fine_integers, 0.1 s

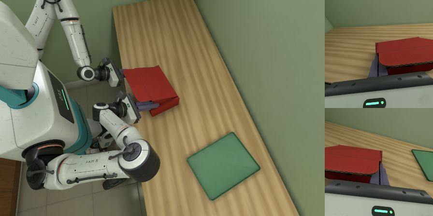R 467 -109 957, 84 -1 -54, -2 -100 -1, 2. L 469 95 958, 84 -1 -54, -1 -100 1, 2. Base. Camera 353 -449 1685, 17 39 -91, 89 -46 -3
46672,-10863,95747,27542,-333,15102,176,46897,9478,95844,27441,-52,15042,175,0,0,0

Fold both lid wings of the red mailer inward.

46920,-11054,96516,28007,-452,14110,40,47251,9569,96622,28046,75,13972,0,-2,1,0
